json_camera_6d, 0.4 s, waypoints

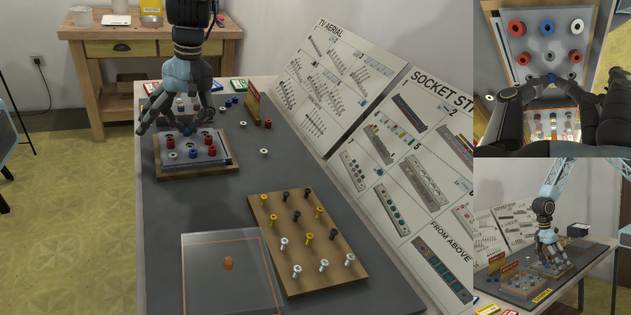R -127 -83 749, -12 78 61, -98 1 -21, 8, tips 0 -18 175, 30 110 169, 0 14 177, -30 108 169. Camera 483, 7 -79 -61
{"arm": {"position": [-0.127, -0.083, 0.749], "rotation": [0.176, 0.620, -0.765, -0.977, 0.014, -0.214], "gripper": 0.008, "thumb": [0.000, -0.018, 0.175], "index": [0.030, 0.110, 0.169], "middle": [0.000, 0.014, 0.177], "ring": [-0.030, 0.108, 0.169]}}

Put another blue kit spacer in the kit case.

{"arm": {"position": [-0.088, -0.098, 0.725], "rotation": [0.008, 0.619, -0.786, -0.993, -0.089, -0.081], "gripper": 0.000, "thumb": [0.000, -0.012, 0.174], "index": [0.030, 0.105, 0.171], "middle": [0.000, 0.006, 0.175], "ring": [-0.030, 0.099, 0.174]}}
